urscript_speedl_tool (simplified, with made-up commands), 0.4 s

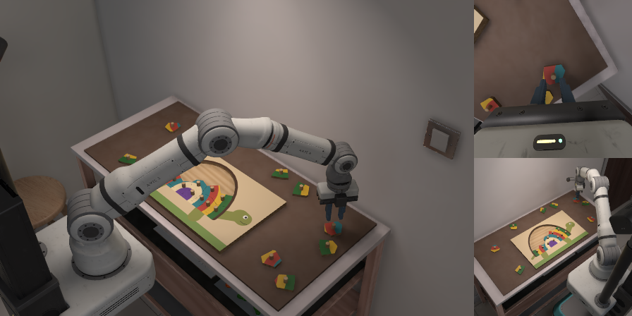R 256 1195 1159, -1 100 -1, 99 1 13, 26. Base. Camera 2068, -2 64 77, 100 3 0

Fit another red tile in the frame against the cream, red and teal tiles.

speedl(in_tool([-0.004, 0.004, 0.005, -0.01, 0.00, 0.00]), a=5)
rq_move(194)
set_base([0.000, 0.000, 0.000])
